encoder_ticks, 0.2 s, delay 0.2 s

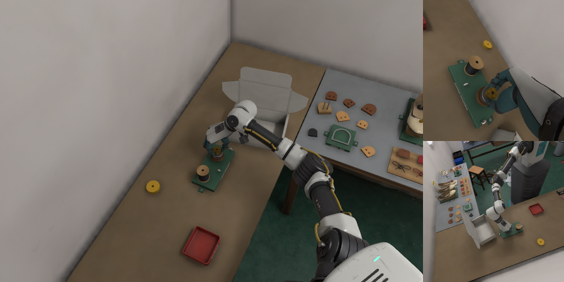R joints 24 61 69 81 -73 -45, 463 -593 888, 0 0 -100, 91 41 0, 25, tips 14 27 124, 24 67 126, 6 67 125, -10 42 56, -22 42 51. Torso joints 325. Base. Camera 204 145 2051, 21 -54 -82, -95 -30 -4
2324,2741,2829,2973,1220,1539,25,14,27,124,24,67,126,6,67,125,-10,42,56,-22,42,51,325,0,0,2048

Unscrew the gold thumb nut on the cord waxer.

2499,2673,2654,2923,1052,1280,10,15,41,120,23,58,124,6,61,123,-10,41,56,-21,42,51,325,0,0,2048
